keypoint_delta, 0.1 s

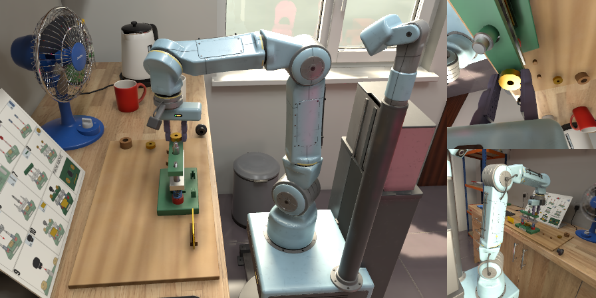R -125 512 847, -1 100 0, -100 -1 2, 28. Base. Camera 664, 1 54 84, 100 -1 0

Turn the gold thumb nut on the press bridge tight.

R502500508490500482511500519 B500500500
